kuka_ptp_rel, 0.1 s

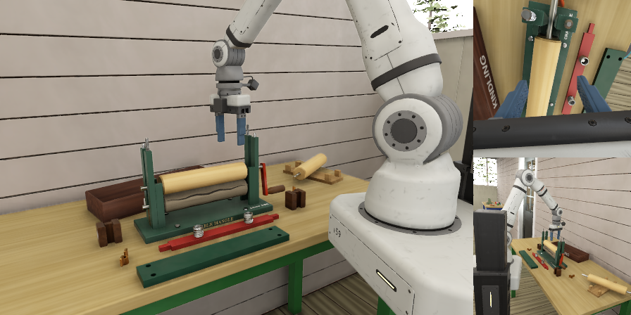R joints 55 19 113 0 48 89, 326 -382 223, 0 0 -100, -59 81 0, 67. Torso joints 511. Base. Camera 449 494 390, -15 -96 -24, -99 16 -2

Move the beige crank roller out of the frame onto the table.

PTP_REL {A1 -1.49, A2 2.30, A3 -1.13, A4 -0.52, A5 -0.76, A6 5.36}
